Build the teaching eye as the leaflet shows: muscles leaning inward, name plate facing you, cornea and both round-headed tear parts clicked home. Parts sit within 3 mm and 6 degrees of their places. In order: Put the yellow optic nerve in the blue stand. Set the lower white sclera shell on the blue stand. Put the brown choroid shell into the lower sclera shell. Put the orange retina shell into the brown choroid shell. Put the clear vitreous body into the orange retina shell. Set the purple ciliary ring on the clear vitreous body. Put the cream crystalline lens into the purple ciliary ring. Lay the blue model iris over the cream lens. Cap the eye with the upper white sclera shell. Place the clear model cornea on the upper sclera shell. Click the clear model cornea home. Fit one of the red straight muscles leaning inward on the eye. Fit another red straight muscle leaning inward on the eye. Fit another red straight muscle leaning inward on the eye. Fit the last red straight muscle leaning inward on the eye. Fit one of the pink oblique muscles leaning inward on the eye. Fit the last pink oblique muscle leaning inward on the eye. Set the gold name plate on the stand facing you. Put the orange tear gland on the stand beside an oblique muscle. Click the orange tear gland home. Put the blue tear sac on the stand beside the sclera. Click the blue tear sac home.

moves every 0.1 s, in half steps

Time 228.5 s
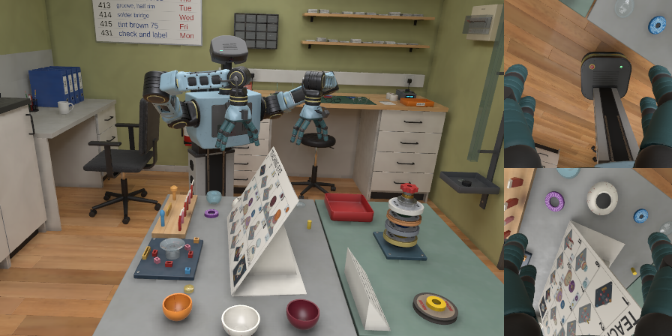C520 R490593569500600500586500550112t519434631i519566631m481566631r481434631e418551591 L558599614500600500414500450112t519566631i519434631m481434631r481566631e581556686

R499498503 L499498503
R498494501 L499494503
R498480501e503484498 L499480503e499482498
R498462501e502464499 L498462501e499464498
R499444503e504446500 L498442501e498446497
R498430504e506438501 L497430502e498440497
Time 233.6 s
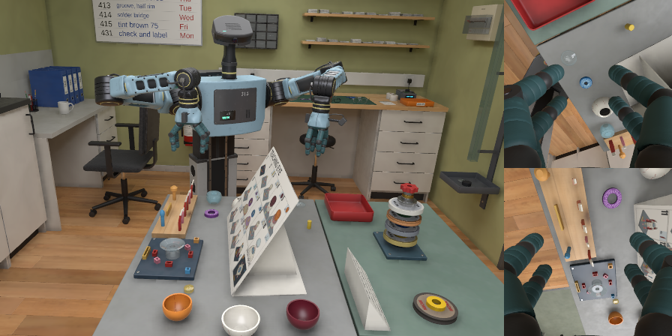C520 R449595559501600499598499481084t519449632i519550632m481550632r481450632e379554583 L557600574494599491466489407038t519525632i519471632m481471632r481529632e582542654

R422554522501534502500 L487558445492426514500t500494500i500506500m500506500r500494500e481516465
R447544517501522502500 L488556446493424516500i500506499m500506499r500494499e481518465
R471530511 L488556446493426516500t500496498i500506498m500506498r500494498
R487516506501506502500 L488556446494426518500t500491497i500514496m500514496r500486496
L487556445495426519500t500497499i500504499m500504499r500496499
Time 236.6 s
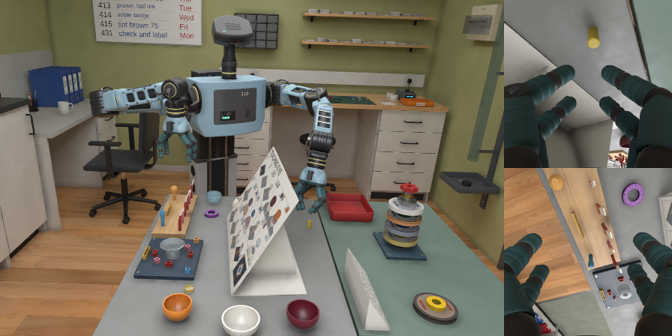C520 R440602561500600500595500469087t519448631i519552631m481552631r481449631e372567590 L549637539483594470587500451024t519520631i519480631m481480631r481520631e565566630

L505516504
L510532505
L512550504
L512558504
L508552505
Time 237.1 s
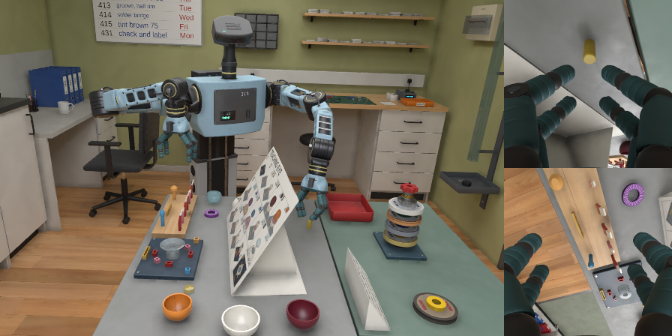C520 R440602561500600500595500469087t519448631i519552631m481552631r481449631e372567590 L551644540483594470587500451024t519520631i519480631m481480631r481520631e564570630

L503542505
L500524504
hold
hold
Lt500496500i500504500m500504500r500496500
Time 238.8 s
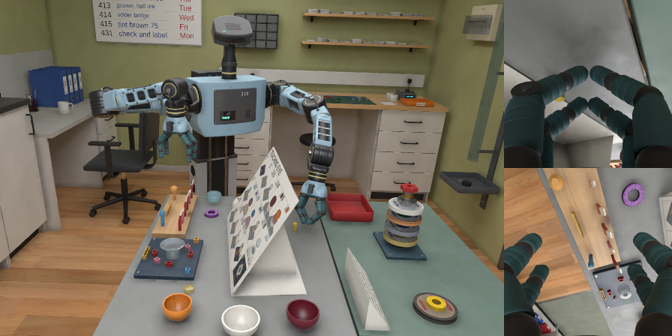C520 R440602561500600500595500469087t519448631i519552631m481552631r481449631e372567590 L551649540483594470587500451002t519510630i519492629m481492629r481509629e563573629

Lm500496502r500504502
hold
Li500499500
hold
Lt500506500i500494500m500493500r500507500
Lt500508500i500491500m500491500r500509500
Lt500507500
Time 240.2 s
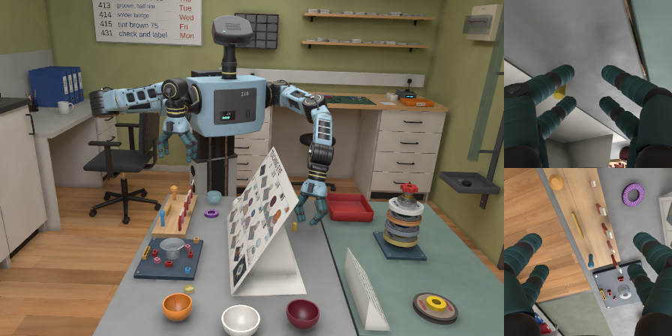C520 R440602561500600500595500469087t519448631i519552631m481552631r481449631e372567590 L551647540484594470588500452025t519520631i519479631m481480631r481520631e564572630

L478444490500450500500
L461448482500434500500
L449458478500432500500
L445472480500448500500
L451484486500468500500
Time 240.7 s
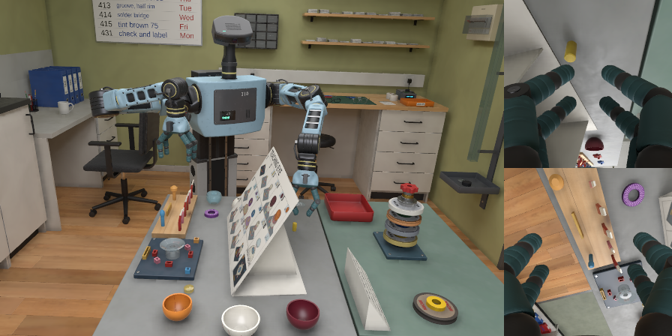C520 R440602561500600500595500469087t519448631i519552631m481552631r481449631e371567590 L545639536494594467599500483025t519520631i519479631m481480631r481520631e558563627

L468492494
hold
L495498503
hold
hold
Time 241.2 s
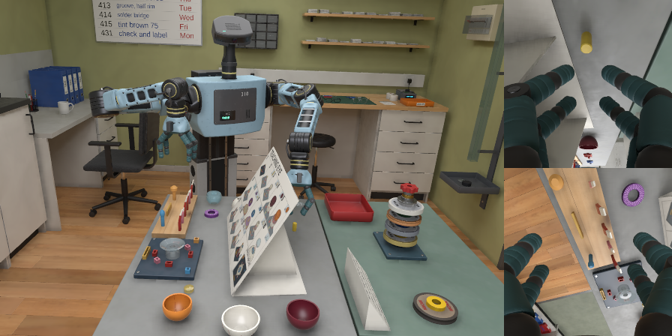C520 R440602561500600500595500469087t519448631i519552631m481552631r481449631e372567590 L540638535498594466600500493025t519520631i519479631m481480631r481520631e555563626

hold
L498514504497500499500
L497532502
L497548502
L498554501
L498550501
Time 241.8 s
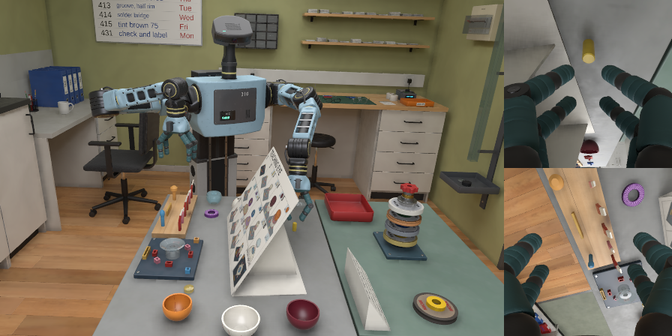C520 R440602561500600500595500469087t519448631i519552631m481552631r481449631e372567590 L540642535498594466600500493025t519520631i519479631m481480631r481520631e554566625

L499540503
hold
hold
L500502504
Lt500495500i500505500m500504500r500496500
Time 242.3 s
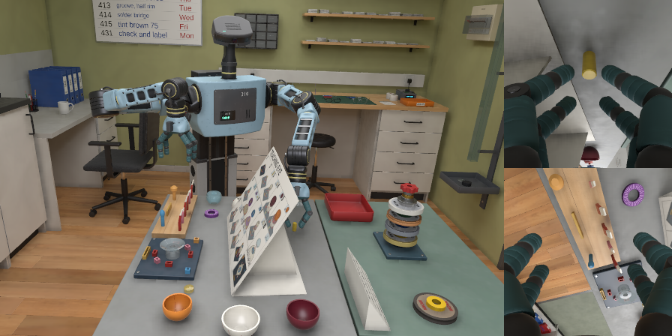C520 R440602561500600500595500469087t519448631i519552631m481552631r481449631e372567590 L539649534498594465600500493025t519520631i519479631m481480631r481520631e553570625

hold
Li500505500m500504500r500496500
Lt500495500i500505500m500504500r500496500
Li500504500m500504500r500496500
Lt500499500i500502500m500501500r500499500
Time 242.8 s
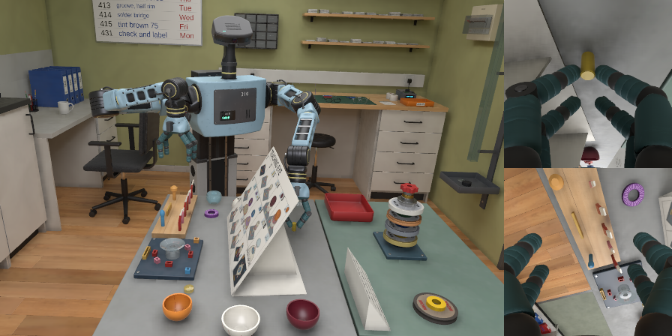C520 R440602561500600500595500469087t519448631i519552631m481552631r481449631e372567590 L539649534498594465600500493012t519514631i519485631m481485631r481515631e553570625

Lt500495498i500510496m500509497r500491497
Lt500489495i500519491m500517492r500483492
Lt500485493i500523488m500521489r500479489
Lm500515492r500485492
Lt500485493i500522489m500514493r500486493
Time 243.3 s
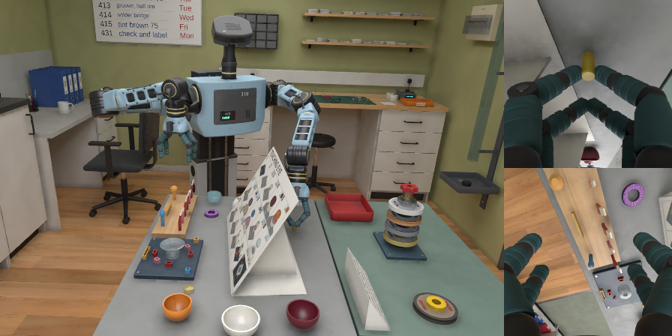C520 R440602561500600500595500469087t519448631i519552631m481552631r481449631e372567590 L540649534498594465600500493008t519512630i519488630m481495627r481506627e553570625

hold
hold
R503502501500458500500 L505482504
R503504498500414500500 L512466504
R505506497500378500500 L529448508
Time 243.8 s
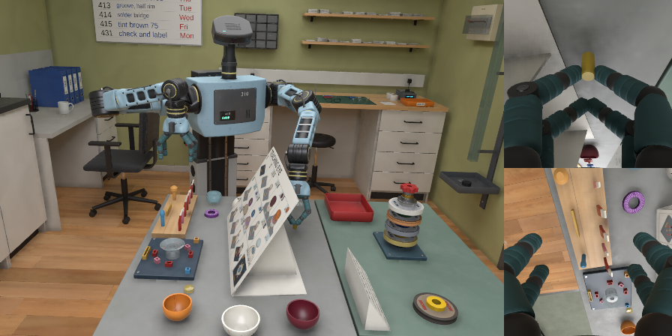C520 R440603561500600500600500492087t519448631i519552631m481552631r481448631e372567589 L540646535498594465600499493008t519512630i519488630m481495628r481506627e554569625

R505506497498366501500 L541438517500502500500
R503506498498364501500 L536432551500512500500
R503506498500364500500 L520434589500526500500
R503506498500368500500 L498434626500544500500
R503506498500376500500 L479434645501558502500
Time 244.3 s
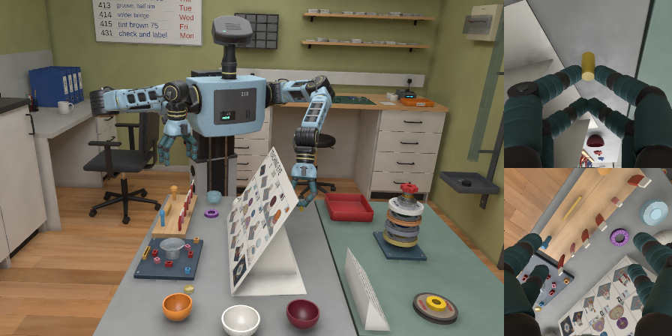C520 R441604560500600501569500573087t519448631i519552631m481552631r481448631e372566589 L545634547494594465598499479008t519512630i519488630m481495628r481506628e566555633

R503504498499410498500 L459432650501570502500
R502502499 L440432643501578502500
L419432628503580501500
L402436608503578501500
R499500503498498501500 L397444588503566501500
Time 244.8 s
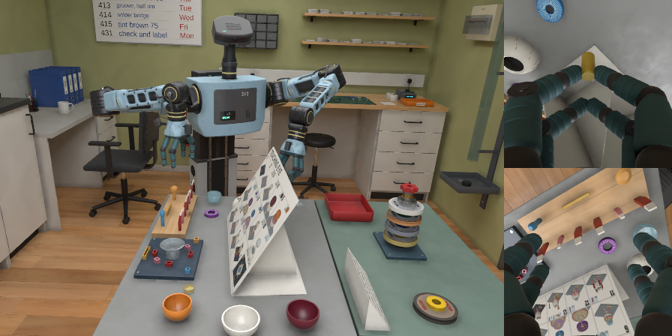C520 R441605559500600500543499590087t519448631i519552631m481552631r481448631e372566589 L531621572478594472577499436008t519512630i519488630m481495628r481506628e580545649

L401452568503554501500
L418464551501538502500
L436474537501526502500
L460484523
hold
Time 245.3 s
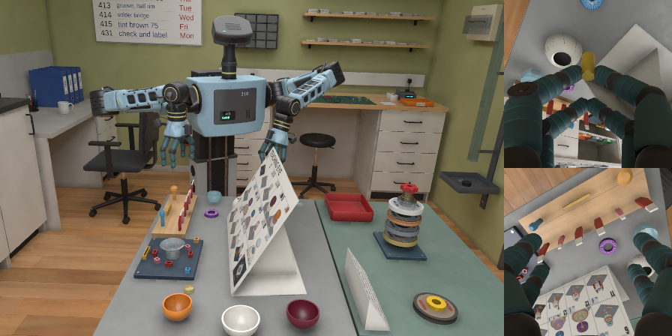C520 R441605559500600500543500590087t519448631i519552631m481552631r481448631e372566589 L517616580473594478561499421008t519512630i519488630m481495628r481506628e579542649

hold
hold
hold
hold
B497498501
B487493503
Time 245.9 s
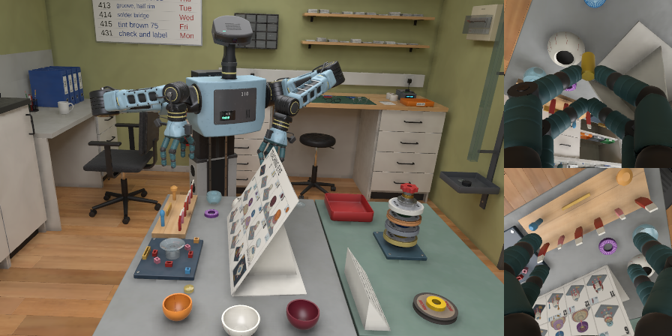C520 R441605559500600500543500590087t519448631i519552631m481552631r481448631e372566589 L517616580472594479561500421008t519512630i519488630m481495628r481506628e578542649

B474485506
B461478508
R489496509 B453473510
B448470511
B448470512
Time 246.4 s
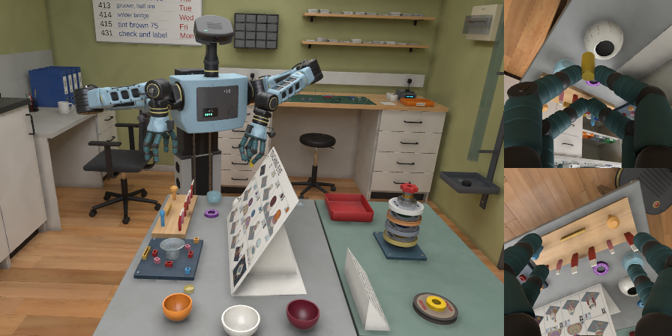C520 R422605572500600500540500592087t519448631i519552631m481552631r481448631e355567597 L497615595473594477563499423008t519512630i519488630m481495628r481506628e559542664

B452473511
B461478509
B473485506
B487492503
B497496502
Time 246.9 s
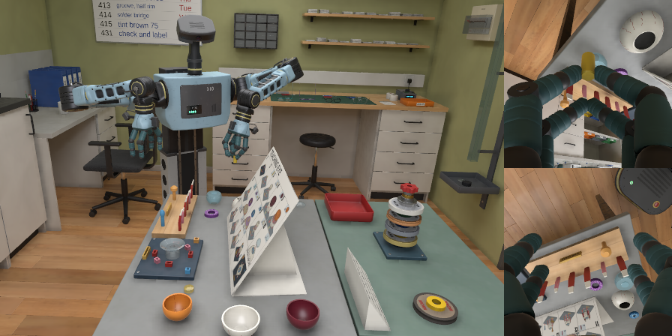C520 R409605579500600500538500593087t519448631i519552631m481552631r481448631e340566604 L483615604474594477565499424008t519512630i519488630m481495628r481506628e542542677

R508500497 B501493504
B500487509
B499480514
B498473518
B498467521
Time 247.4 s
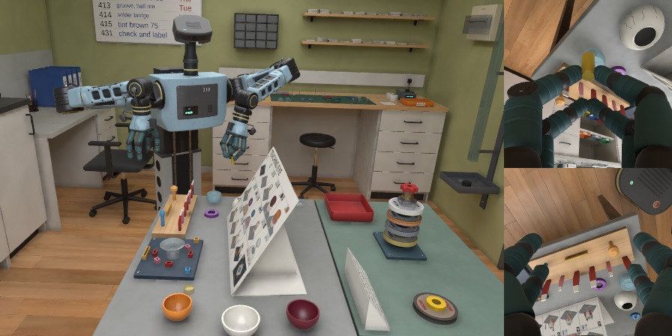C520 R407605573500600500533500594087t519448631i519552631m481552631r481448631e336566597 L481615602475594476569500427008t519512630i519488630m481495628r481506628e536542676

B498461525
B498457529
B498452533
B498448535
B498443538
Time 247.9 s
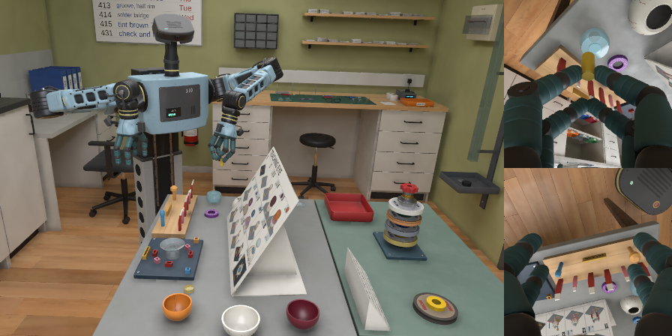C520 R401605558500600500523500597087t519448631i519552631m481552631r481448631e328566575 L471615594477594473576500435008t519512630i519488630m481495628r481506628e518542675

B498440540
B498438542
B498436543
B498434544
B498433545
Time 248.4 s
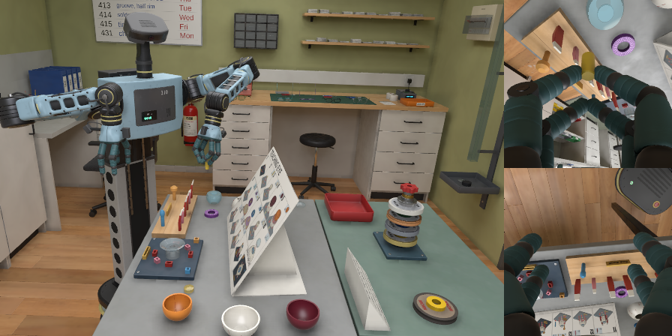C520 R395605536500600500507500600087t519448631i519552631m481552631r481448631e321566542 L458615583482594470585500448008t519512630i519488630m481495628r481506628e493542670

B498433545
B498433545
B498434545
B498436544
B498438542
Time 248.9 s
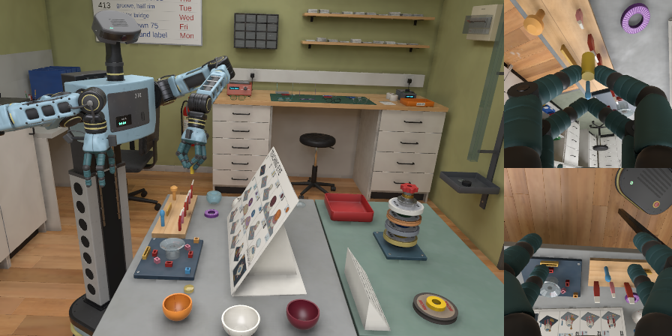C520 R392605513500600500491500600087t519448631i519552631m481552631r481448631e319566507 L447615569487594468593500462008t519512630i519488630m481495628r481506628e468542661

B498441539
B498444537
B498448534
B498453532
B498458529
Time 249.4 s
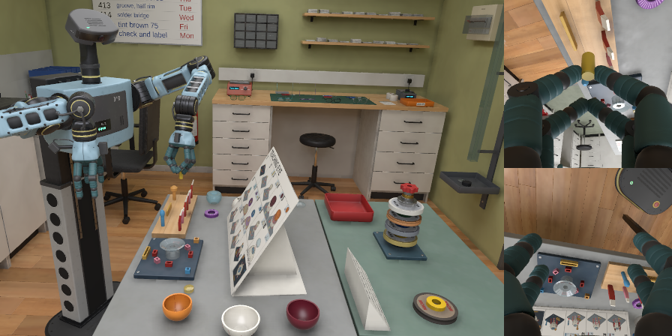C520 R393605495500600500479500598087t519448631i519552631m481552631r481448631e321566478 L440615557491594466597500474008t519512630i519488630m481495628r481506628e449542651

B498463525
B498468521
B499475517
B499481513
B499487508
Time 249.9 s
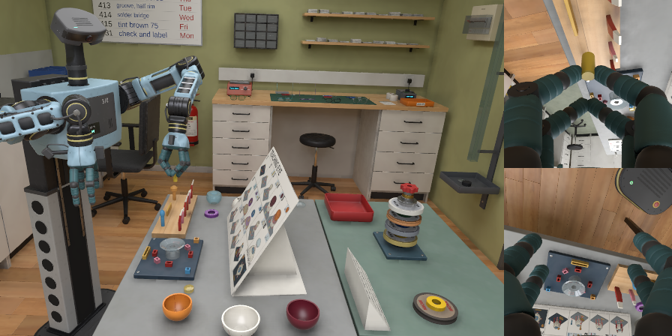C520 R394605485500600500473500596087t519448631i519552631m481552631r481448631e324566463 L438615551493594466598500480008t519512630i519488630m481495628r481506628e439542645

B499493504
B501496502
B505492504
B509484508
B514475511
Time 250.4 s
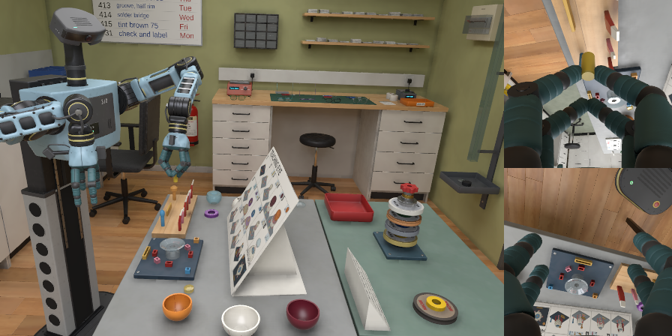C520 R397605482500600499471501596087t519448631i519552631m481552631r481448631e326566458 L439615549494594465598500482008t519512630i519488630m481495628r481506628e438542641

B518467514
B522460518
B526454521
B529449523
B531444525
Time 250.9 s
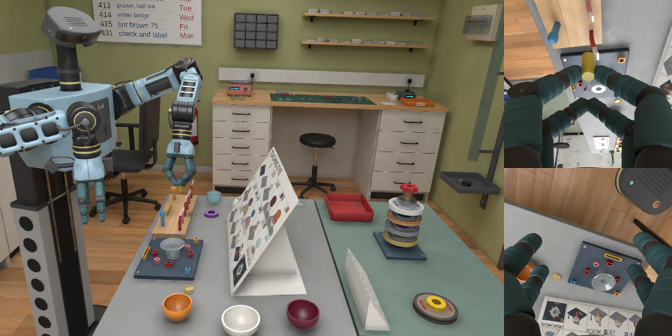C520 R410605460500600500464500593087t519448631i519552631m481552631r481448631e339566433 L447615529497594465599500489008t519512630i519488630m481495628r481506628e439542624

B533441527
B535438528
B537436529
B537436529
B537437529
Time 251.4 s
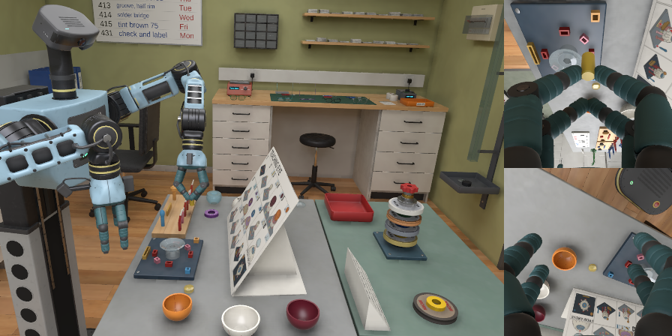C520 R429605434500600500456500590087t519448631i519552631m481552631r481448631e363566398 L460615506500594465600500499008t519512630i519488630m481495628r481506628e443542598

B535438528
B534440527
B531444525
B529448523
B526454521
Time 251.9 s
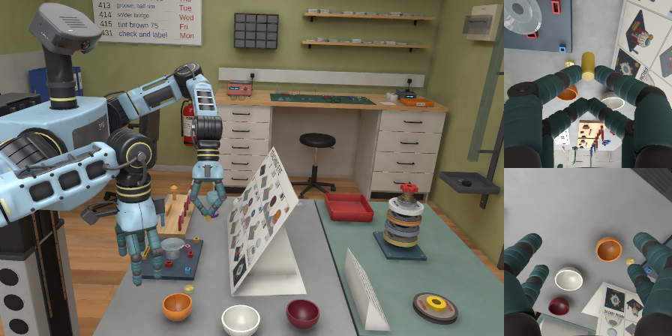C520 R453605407500600500447500585087t519448631i519552631m481552631r481448631e389566368 L476615482503594465600500509008t519512630i519488630m481495628r481506628e450542574

B523460518
B518467515
B514474512
B510482508
B505490504
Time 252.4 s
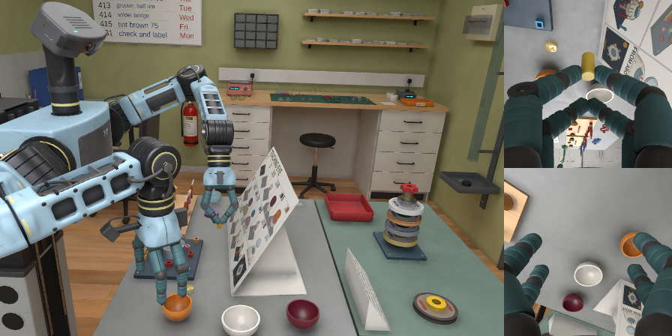C520 R464605397500600500443500582087t519448631i519552631m481552631r481448631e404566353 L484615473505594465599500513008t519512630i519488630m481495628r481506628e454542562

hold
hold
hold
hold
hold
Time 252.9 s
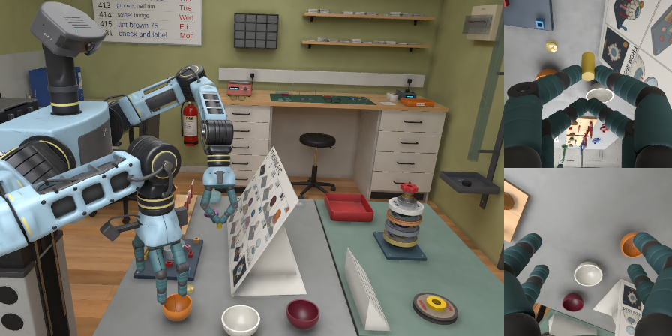C520 R464605397500600500443500582087t519448631i519552631m481552631r481448631e404566352 L483615473505594465599500513008t519512630i519488630m481495628r481506628e454542561

L486488504500502500500
L468478513500506500500
L433486525500514500500
L405510536500522500500
L381538543500530500500
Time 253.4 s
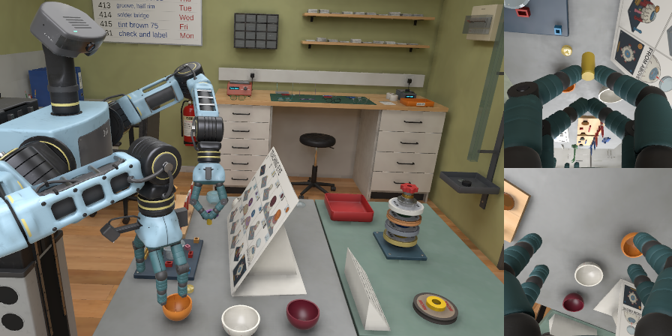C520 R464605397500600500443500582087t519448631i519552631m481552631r481448631e404566352 L474614476503594465600499506008t519512630i519488630m481495628r481506628e452541565

L370558545500534500500
L372568544501534502500
L382572541501532502500e493514526
L407566532501524502500
L434556522501516502500
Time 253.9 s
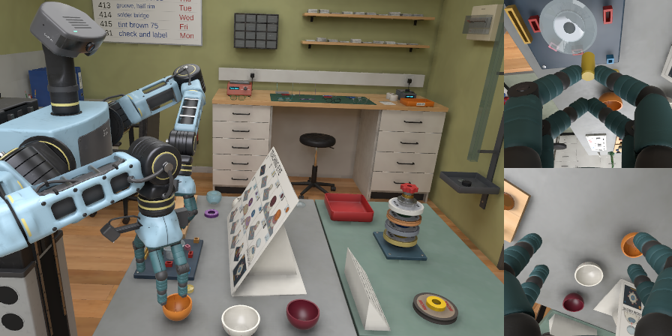C520 R464605397500600500443500582087t519448631i519552631m481552631r481448631e404566352 L452627484496594465599499486008t519512630i519488630m481495628r481506628e449543572

L461536513
hold
L492506505500502500500
L495502503
hold
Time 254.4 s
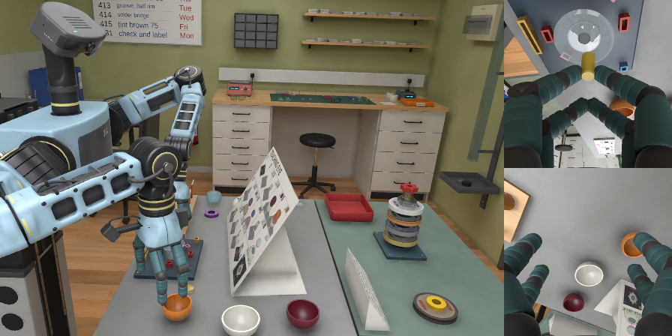C520 R464605397500600500443500582087t519448631i519552631m481552631r481448631e404566352 L449631485495594466599500483008t519512630i519488630m481495628r481506628e450544572

hold
L494510506
L491520508
L491536508
L493544507
L496542505
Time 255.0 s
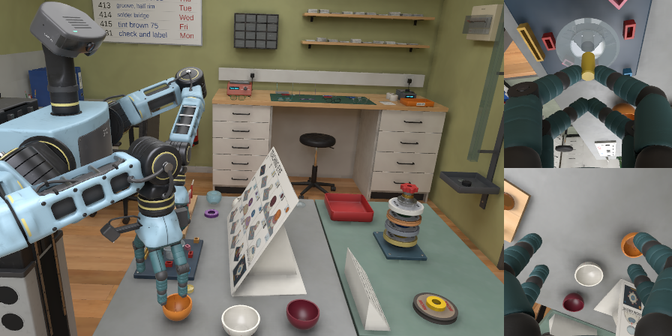C520 R464605397500600500443500582087t519448631i519552631m481552631r481448631e404566352 L448634485494594466599500483008t519512630i519488630m481495628r481506628e451546571

L497532502
L497526502
L497524502t500489496i500518492m500511495r500489495
Lt500496499i500506498m500504499r500496499
Lt500501500i500499500m500499500r500501500
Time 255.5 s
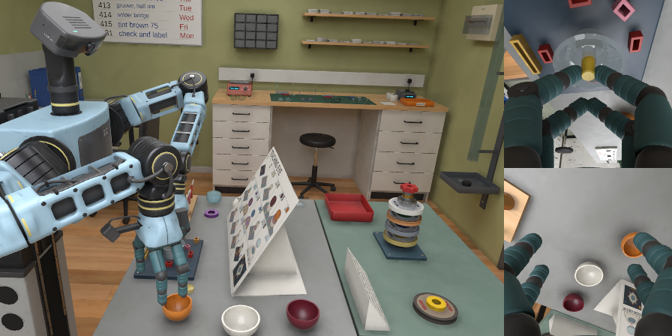C520 R464605397500600500443500582087t519448631i519552631m481552631r481448631e404566352 L448641486494594466599500483009t519513630i519488630m481494628r481506628e453549570

Lt500503500i500497500m500497500r500503500
Lt500504500i500496500m500496500r500504500
L498500501
Lm500495501r500505501
Lt500501500i500498500m500494501r500506501
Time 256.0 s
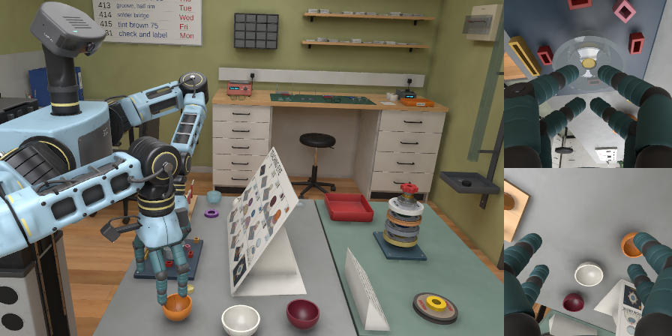C520 R464605397500600500443500582087t519448631i519552631m481552631r481448631e404566352 L448641486494594466599500483017t519517631i519483631m481489629r481511628e453549569

Lt500502500i500498500m500493502r500507502
Lm500494502r500506502
hold
Lm500497501
hold
Lr500501500
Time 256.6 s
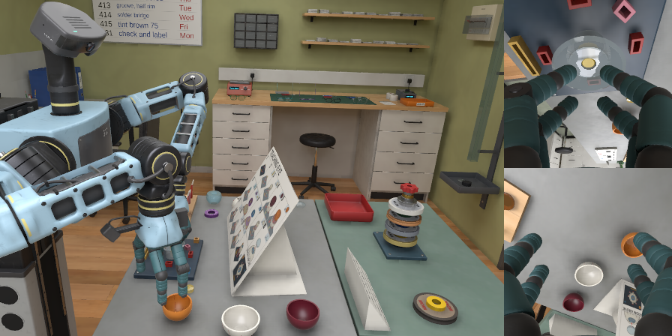C520 R464605397500600500443500582087t519448631i519552631m481552631r481448631e404566352 L448641486495594466599500483021t519519631i519481631m481482631r481518631e453549569

hold
R500500504 L498496501t500507500i500493500m500493500r500507500
R511510510 L498480501t500519500i500481500m500481500r500519500
R525522522 L498458501500496500500i500479500m500482500r500518500e485474509
R548540536 L499424503502490503500t500517500i500479500e473458517
R568556549 L500394504503482505500i500488500
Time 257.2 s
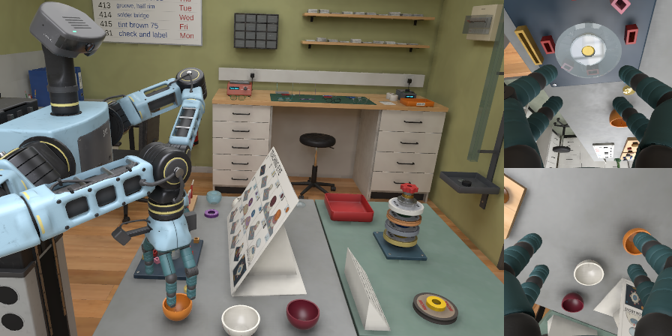C520 R469609400500600500443500582087t519448631i519552631m481552631r481448631e408564353 L448634486495594466599500486062t519539631i519461631m481464631r481536631e451546571

R590572562 L500364514507472507500t500502500i500498500
R604584572 L501348528508462509500t500498500i500502500
R611592580 L505350561512456511500i500503500
R612596581e633478578 L511368594515450512500
R601592576 L517404630516446511500
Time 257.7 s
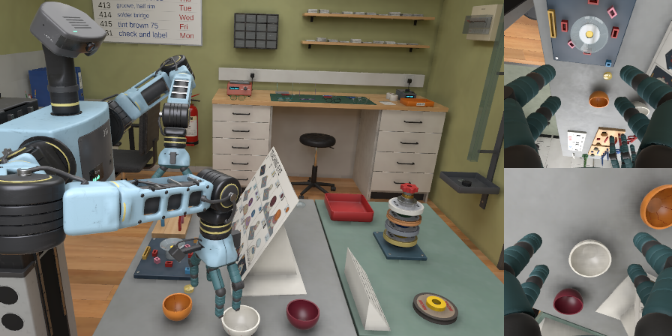C520 R489625413498600499443500582087t519448631i519552631m481552631r481448631e431556362 L450608495498596472599506513061t519538631i519461631m481462631r481537631e438537582

R588586566 L522440653517442513500
R564570550 L525472668519440512500
R543556532 L524492676521440511500e395574582
R523536519 L526502675524442509500e404584569
R510520508 L526506675526444507500e416594554
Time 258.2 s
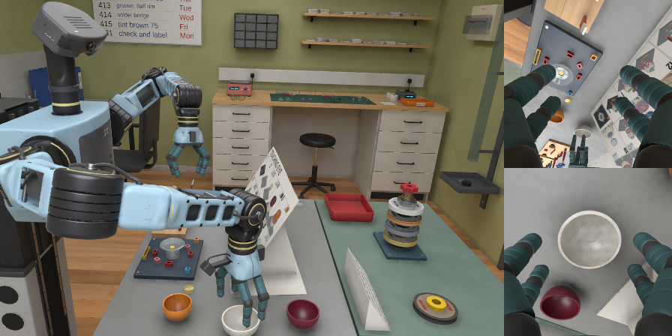C520 R500637421499600500443500582087t519448631i519552631m481552631r481448631e445558373 L456603527501598483586508550060t519538631i519461631m481462631r481537631e416549600

L526508675526448507500
L526512675525450506500
L525516661524458504500
L520520643521466503500
L514524609515476502500
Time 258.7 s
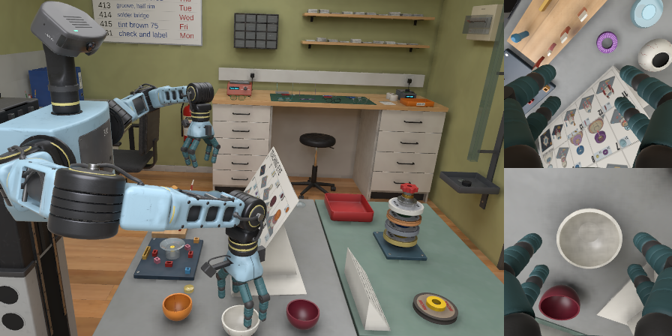C520 R500638422500600500443500582087t519448631i519552631m481552631r481448631e445558373 L461605558501600496568503573060t519538631i519462631m481462631r481537631e403566606

L510524576513484502500
L504520545
L502512522
hold
hold
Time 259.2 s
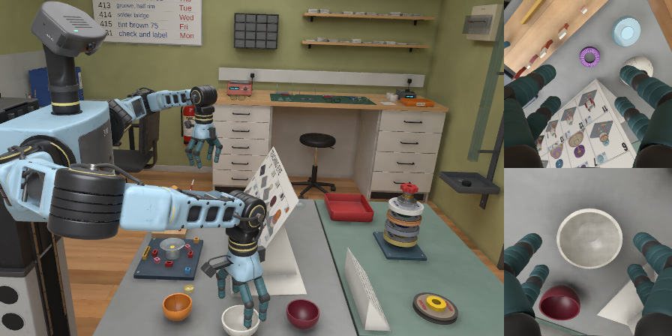C520 R500638421500600500443500582087t519448631i519552631m481552631r481448631e445558373 L462608565500600500564500577060t519538631i519462631m481462631r481537631e399569607

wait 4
R498500497
L498500497
hold
hold
R499498498
L497498499
hold
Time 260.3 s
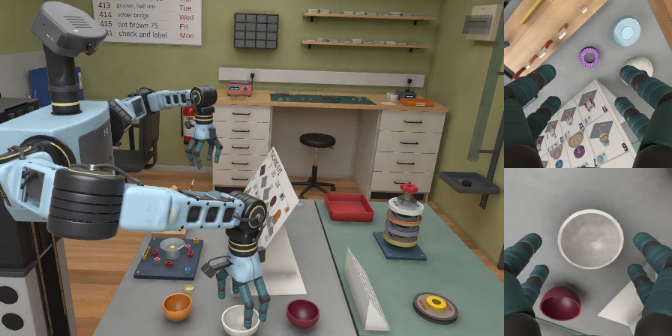C520 R500638421500600500443500582087t519448631i519552631m481552631r481448631e445558373 L462608565500600500564500577060t519538631i519462631m481462631r481537631e399569607

R497502499
R497514502
R496530505
R496544505
R498550504
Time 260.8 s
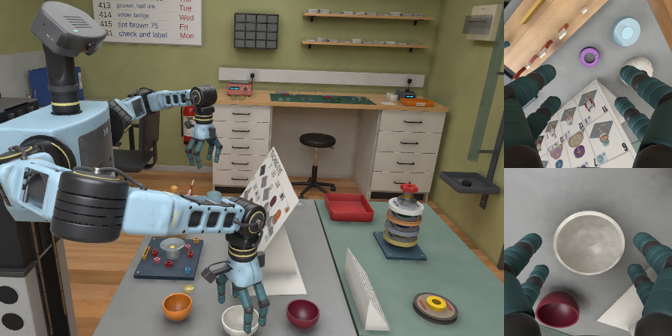C520 R500642422500600500443500582087t519448631i519552631m481552631r481448631e446560374 L462608565500600500564500577060t519538631i519462631m481462631r481537631e399569607

R498544501
R497534499
R497522499
hold
hold
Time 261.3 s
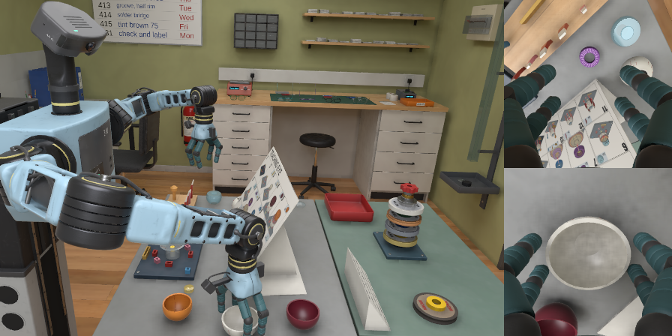C520 R500648422500600500443500582087t519448631i519552631m481552631r481448631e447563375 L462608565500600500564500577060t519538631i519462631m481462631r481537631e399569607

Rt500504500i500496500m500496500r500504500
hold
Rt500504500i500496500m500496500r500504500
Rt500505500i500496500m500496500r500504500
Ri500496500m500496500r500504500
Rt500505500i500496500m500496500r500504500
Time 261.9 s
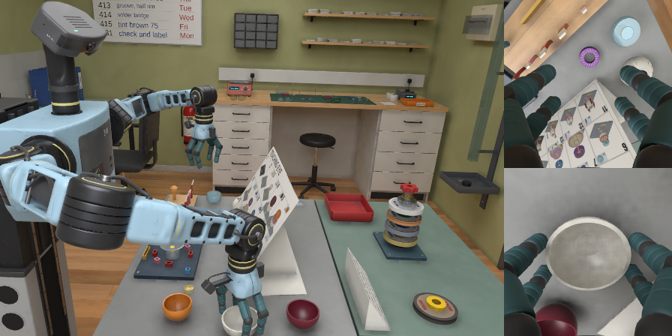C520 R500648422500600500443500582076t519454631i519547631m481547631r481453631e447563375 L462608565500600500564500577060t519538631i519462631m481462631r481537631e399569607

Rt500505500i500496500m500496500r500504500
Rt500505500i500496500m500496500r500504500
Rt500499500i500501500m500501500r500504500
Rt500501500i500498500m500498500r500502500
Rt500506500i500490500m500490500r500508500
Rt500511499i500483499m500483499r500515499
Rt500512499i500482499m500482499r500518499
Rr500518498
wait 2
R497482499m500483499
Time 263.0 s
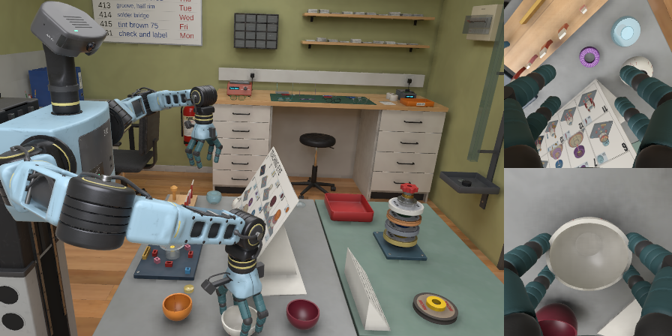C520 R500648422500600500443500582067t519459631i519543631m481543631r481459631e447563375 L462608565500600500564500577060t519538631i519462631m481462631r481537631e399569607

R497466502
R492442510e494474499
R483428522e492466498
R462428549e496460505
R443438578
